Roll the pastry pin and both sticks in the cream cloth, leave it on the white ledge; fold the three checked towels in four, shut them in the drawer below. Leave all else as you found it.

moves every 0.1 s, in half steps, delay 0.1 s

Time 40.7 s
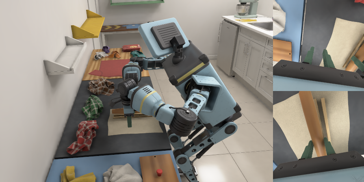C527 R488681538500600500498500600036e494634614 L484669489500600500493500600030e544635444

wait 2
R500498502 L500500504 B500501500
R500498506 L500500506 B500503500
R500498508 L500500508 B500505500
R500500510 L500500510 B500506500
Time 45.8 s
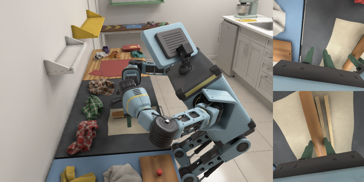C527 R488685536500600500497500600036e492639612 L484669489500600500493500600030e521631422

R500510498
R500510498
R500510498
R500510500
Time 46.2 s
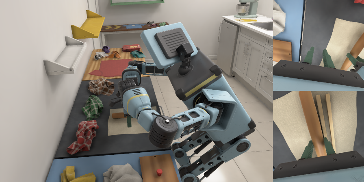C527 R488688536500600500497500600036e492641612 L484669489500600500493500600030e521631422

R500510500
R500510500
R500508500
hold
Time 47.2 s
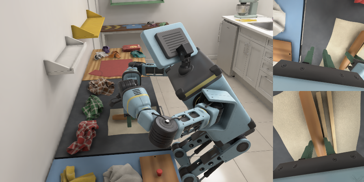C527 R488691536500600500497500600036e492642612 L484669489500600500493500600030e521631422

R500506498
R500504500
R500504500
R500504500
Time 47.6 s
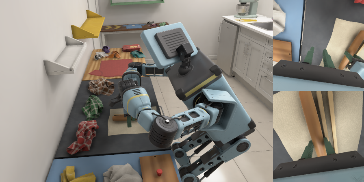C527 R489692536500600500497500600036e492643612 L484669489500600500493500600030e521631422

R500504500
R500504500
R500500500
hold
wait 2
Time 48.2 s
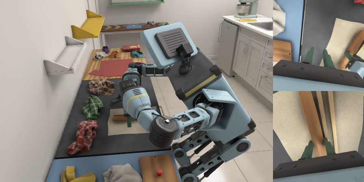C527 R488692535500600500497500600036e492643612 L484669489500600500493500600030e521631422

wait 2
R500500500500500500510
R500498500500500500508
hold
R500498500
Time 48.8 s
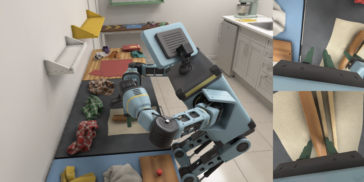C527 R489692535500600500497500600044e492643612 L484669489500600500493500600030e521631422

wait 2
R500478500 L522502511
R500458500500500500503 L545502521
R502454500 L555504529
R500460504500500500497 L555504535
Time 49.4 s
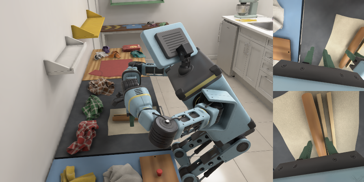C527 R489686536500600500497500600047e492640611 L491669492500600500493500600030e521630422

R492474510 L551506539
R484488518500500498494 L545506543
R473494527 L539506547502502500500
R465494537500500500497 L537506551
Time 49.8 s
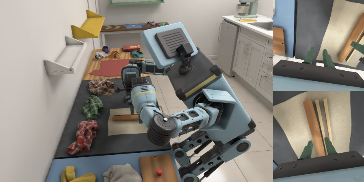C527 R486681538500600500497500600041e493638615 L502671501500600500493500600030e517630427

R459494543 L537508557
R455496549 L533508559500502498500e473486547
R453498551 L531508559
R455496549502500500495 L526508561500502500500
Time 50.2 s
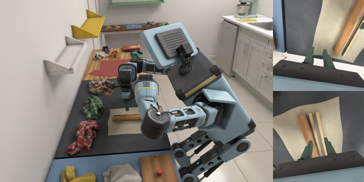C527 R476680550500600500497500600038e494640623 L510673515500600500495500600030e511627438

R457494543 L522506563
R463500537500500500500e507498524 L518510560
R469502529e506498518 L514510560502502500500
R475500523e504500512 L511510560
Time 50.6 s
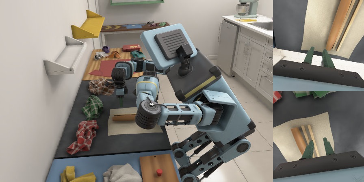C527 R468680557500600500497500600033e495639628 L514674527500600500496500600030e506626451

R482502518e504498510 L508508564
R484502516500500500497 L506508570500502500500
R486504514 L506510572
R486506512 L504510572
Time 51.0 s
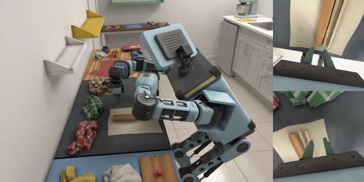C527 R464680561500600500497500600030e496639629 L516676542500600500497500600030e502626467

R488506510 L502510570e496500572
R488506510 L502510568e500496566
R490508510 L502512564502502500500
R492510508 L501516556
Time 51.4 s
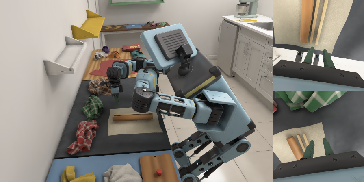C527 R461682564500600500497500600030e496640630 L517679557500600500497500600030e502626482

R492512506 L499520544
R492518506 L499528534
R494534506 L499542524
R496544504 L500552516
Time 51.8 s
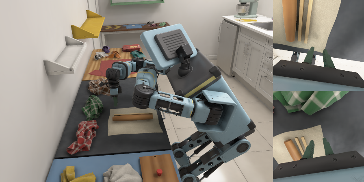C527 R459685565500600500497500600030e496643631 L518684566500600500498500600030e502630490

R498532502 L500536508
L500512504
hold
hold
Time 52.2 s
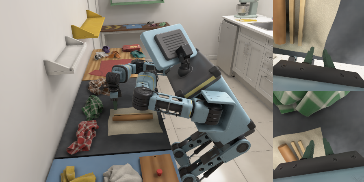C527 R459690565500600500497500600030e496645631 L517690568500600500498500600030e502632492

hold
R500506498 L498506498
R500510498 L500510498
R500512498 L500510498
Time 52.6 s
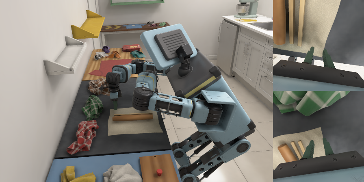C527 R459692565500600500497500600030e496646631 L517692568500600500498500600030e502633491

R500510498 L500510498
R500510498 L498512498
R500510498 L498512500
R500512498 L500510500
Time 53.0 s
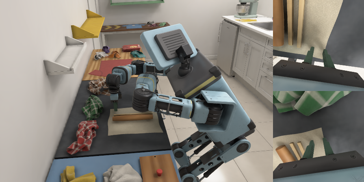C527 R459694565500600500497500600030e496647631 L517694568500600500498500600030e502634491

hold
hold
hold
R500500500 L500502500
R500504500 L500504500
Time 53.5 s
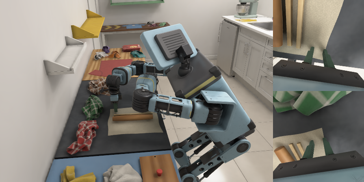C527 R459695565500600500497500600030e496647631 L517695568500600500498500600030e502635491

R500506500 L500506500
R500508500 L500506500
R500508500 L500506500
L500508500
R500508500502498498495 L500506500500500500495
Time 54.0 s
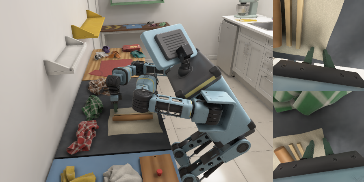C527 R459695564500600499497501600030e496648631 L517696568500600500498500600030e502635491

R500508498 L500506498
R500508498502500500494 L500506496500500500494
R500508496 L500506496500500500495
R500506496500500500495 L500506496500500498494
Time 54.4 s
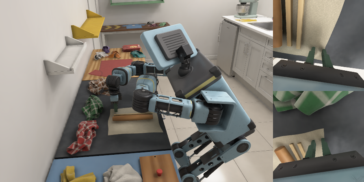C527 R459695564500600500497500600020e496648630 L517696567499600500498500600020e502635491

L500506494500500498495
R500508498502500500495 L500506494500500500494
R500508496
R500506496500500498497 L498506496500500500497
